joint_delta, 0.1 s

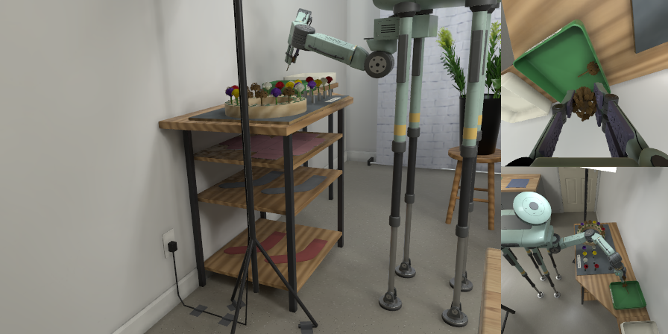R joints -7 109 79 75 -87 -86 -45, 804 -359 1037, 41 -20 -89, 42 91 -1, 31. Torso joints 606. Base. Camera -249 1802 1130, 51 -81 -28, -85 -52 -6

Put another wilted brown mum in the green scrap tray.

R591494551402551529465499 B500500500
